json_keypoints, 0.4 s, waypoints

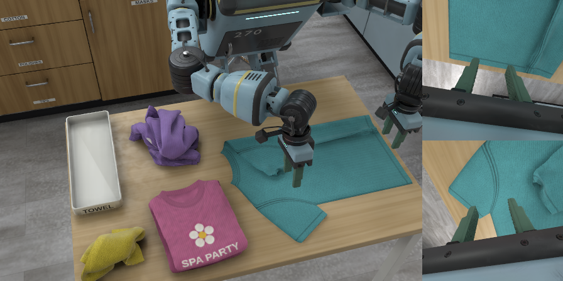R 669 -100 884, 18 1 -98, -98 0 -18, 50. L 607 219 880, 0 0 -100, -100 1 0, 44. Base. Camera 1312 -486 1828, -64 17 -75, 24 97 1
{"right": {"points": [646.9, -100.3, 1001.9, 703.0, -99.4, 890.3, 634.2, -99.7, 877.6]}, "left": {"points": [607.3, 219.6, 999.7, 575.1, 219.5, 879.8, 639.4, 218.9, 879.7]}, "base": [0.0, 0.0, 0.000]}

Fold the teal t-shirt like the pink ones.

{"right": {"points": [648.3, -100.7, 1001.4, 703.5, -99.6, 889.2, 634.5, -99.8, 877.2]}, "left": {"points": [607.5, 219.4, 999.5, 575.4, 219.3, 879.5, 639.7, 218.7, 879.5]}, "base": [18.4, 1.0, -0.002]}
